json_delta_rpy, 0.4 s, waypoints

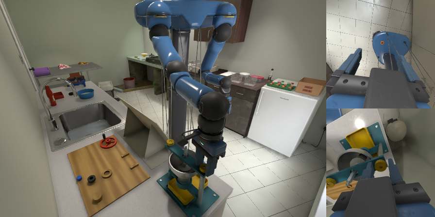R 736 -256 227, 0 0 -100, 98 18 0, 39. L 227 205 77, 10 0 -99, 0 -100 0, 94. Base. Camera 1045 -486 634, -85 25 -46, 29 96 -2

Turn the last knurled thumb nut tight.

{"right": {"position": {"x": -0.5, "y": -0.4, "z": -0.7}, "rotation": {"roll": 0.0, "pitch": 0.1, "yaw": 51.1}}, "left": {"position": {"x": -0.2, "y": -0.1, "z": 0.0}}, "base": {"forward": -0.1, "left": -0.1, "turn_left": 0.0}}
